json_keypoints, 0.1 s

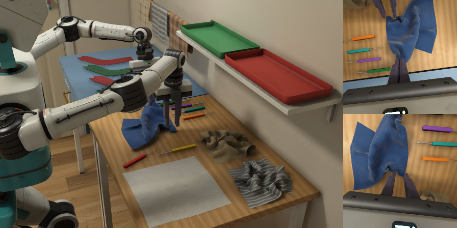R 574 -23 818, 1 6 -100, 100 -10 0, 28. L 559 153 830, 0 -31 -95, -100 0 0, 2. Base. Camera 96 -1138 1554, 34 80 -50, 92 -39 0
{"right": {"points": [573.1, -30.2, 937.5, 550.0, -21.0, 817.7, 597.5, -25.5, 817.7]}, "left": {"points": [559.4, 190.3, 943.6, 548.4, 152.6, 829.7, 570.3, 152.6, 829.7]}, "base": [0.0, 0.0, 0.000]}

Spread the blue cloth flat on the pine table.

{"right": {"points": [573.3, -23.9, 929.2, 550.3, -17.0, 809.3, 597.7, -22.3, 809.3]}, "left": {"points": [558.7, 199.8, 939.8, 548.0, 153.4, 829.1, 570.3, 153.4, 829.2]}, "base": [-0.1, 0.0, 0.000]}
